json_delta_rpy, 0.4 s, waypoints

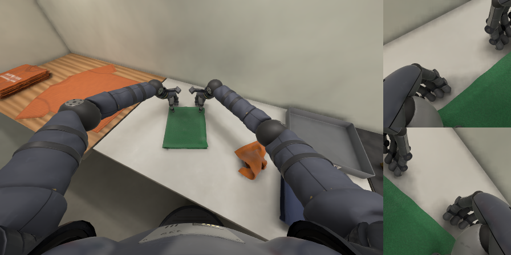R 720 -43 24, -8 13 -99, 97 22 -5, 53, tips 15 13 124, 21 81 125, 4 81 125, -13 81 122, -28 84 109. L 723 105 22, -8 -14 -99, -97 22 5, 53, tips 15 -12 124, 21 -81 125, 4 -81 125, -13 -82 122, -27 -83 109. Base. Head 0 52. Camera 126 0 567, 62 0 -78, 0 -100 0

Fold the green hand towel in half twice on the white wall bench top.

{"right": {"position": {"x": -1.6, "y": -0.1, "z": -6.0}, "rotation": {"roll": -0.1, "pitch": 0.1, "yaw": 0.1}, "grip": 0.49, "thumb": {"thumb_x": 0.0, "thumb_y": 7.0, "thumb_z": 0.0}, "index": {"index_x": 0.0, "index_y": -4.0, "index_z": 1.0}, "middle": {"middle_x": 0.0, "middle_y": -2.0, "middle_z": 0.0}, "ring": {"ring_x": 0.0, "ring_y": -6.0, "ring_z": 0.0}, "little": {"little_x": 0.0, "little_y": -7.0, "little_z": 0.0}}, "left": {"position": {"x": -1.5, "y": 0.5, "z": -4.3}, "grip": 0.49, "thumb": {"thumb_x": 0.0, "thumb_y": -8.0, "thumb_z": 0.0}, "index": {"index_x": 0.0, "index_y": 4.0, "index_z": 0.0}, "middle": {"middle_x": 1.0, "middle_y": 2.0, "middle_z": 0.0}, "ring": {"ring_x": 0.0, "ring_y": 6.0, "ring_z": 0.0}, "little": {"little_x": 0.0, "little_y": 6.0, "little_z": 0.0}}}
